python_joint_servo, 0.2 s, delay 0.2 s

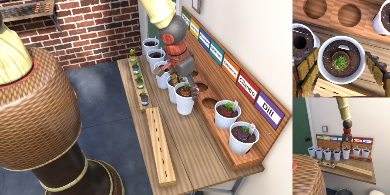R joints 31 22 41 88 26 18 -56, 572 -280 163, 26 0 -97, 1 -100 0, 88. Torso joints 419. Base. Camera 168 -741 722, 32 64 -70, 86 -50 -6
arm.servo_j([0.543, 0.388, 0.709, 1.528, 0.461, 0.318, -0.976])
arm.gripper.move(0.088)
torso.move(0.419)
base.move(0.000, 0.000, 0.000)

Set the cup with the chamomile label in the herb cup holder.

arm.servo_j([0.502, 0.528, 0.582, 1.395, 0.317, 0.416, -0.774])
arm.gripper.move(0.083)
